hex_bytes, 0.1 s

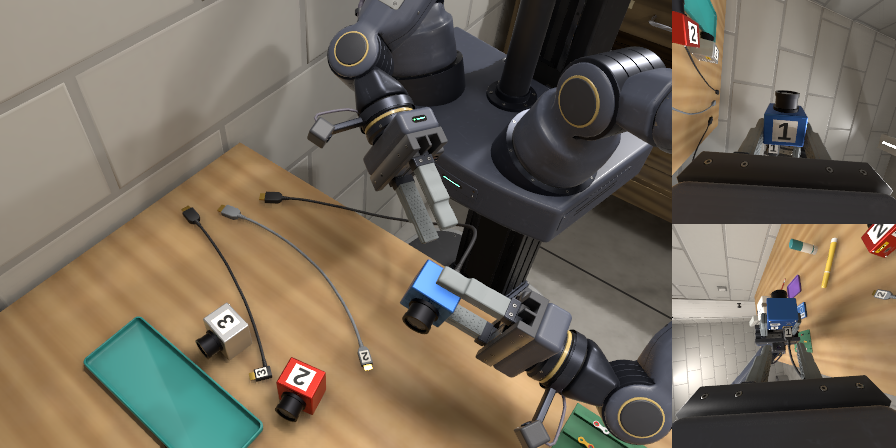R 113 501 433, 37 41 -83, -31 90 31, 36. L 114 524 359, -86 -24 45, 16 -96 -22, 50. Camera 722, 0 76 65, 100 0 0

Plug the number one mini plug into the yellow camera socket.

7EE7C174575E81078AAD480E7EB7F48CC80281FA38
